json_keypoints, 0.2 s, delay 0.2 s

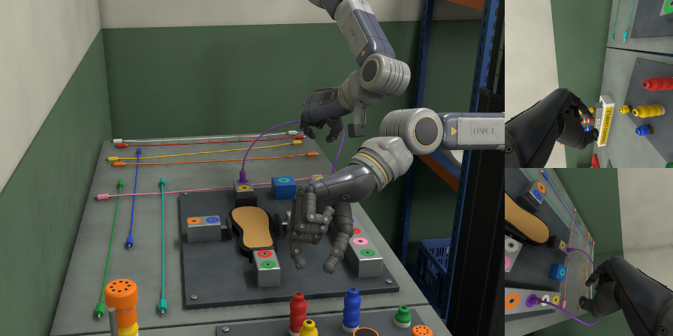R 424 -4 182, -32 -51 -80, 76 -64 10, 11, tips 15 29 124, 15 65 125, 7 43 74, -10 40 66, -22 39 60. L 675 433 180, 43 61 -67, -86 49 -10, 11, tips 15 -29 124, 15 -65 125, 6 -44 74, -10 -40 66, -22 -39 59. Base. Camera 1016 1031 593, -36 -85 -38, -92 39 0
{"right": {"points": [462.8, 56.6, 278.5, 412.7, 5.7, 180.9, 435.9, -13.9, 184.0], "thumb": [14.6, 28.5, 124.3], "index": [15.2, 64.7, 125.1], "middle": [6.7, 43.4, 73.9], "ring": [-9.9, 40.3, 66.1], "little": [-21.6, 39.2, 59.6]}, "left": {"points": [623.4, 360.1, 260.8, 661.3, 440.7, 178.9, 687.9, 425.5, 182.0], "thumb": [14.5, -28.6, 124.2], "index": [15.0, -65.2, 125.4], "middle": [6.5, -43.6, 73.8], "ring": [-9.8, -40.3, 66.2], "little": [-21.6, -39.1, 59.4]}, "base": [0.0, 0.0, 0.000]}

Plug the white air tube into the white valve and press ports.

{"right": {"points": [462.0, 57.0, 278.8, 412.1, 5.9, 181.1, 434.9, -13.4, 184.2], "thumb": [13.9, 28.1, 124.3], "index": [15.0, 64.5, 125.0], "middle": [6.6, 43.5, 74.1], "ring": [-9.9, 40.3, 65.9], "little": [-21.4, 39.3, 59.7]}, "left": {"points": [622.6, 360.7, 261.2, 660.5, 441.2, 179.2, 687.2, 425.9, 182.4], "thumb": [14.5, -28.4, 124.2], "index": [14.8, -64.9, 125.3], "middle": [6.4, -43.7, 73.7], "ring": [-9.8, -40.4, 66.2], "little": [-21.4, -39.2, 59.4]}, "base": [9.3, 0.0, -0.071]}
